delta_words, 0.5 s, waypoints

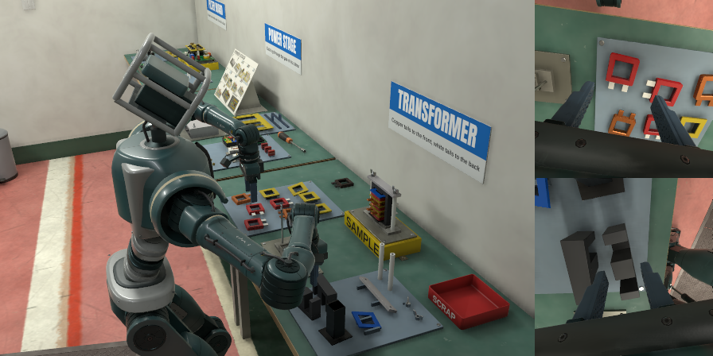R 68 887 1198, 0 100 0, -85 0 -52, 42. L -84 842 1652, 1 100 0, -24 0 97, 73. Base. Camera 1776, -2 43 90, 100 4 0

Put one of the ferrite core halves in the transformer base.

R down 32 L right 0 B500500500
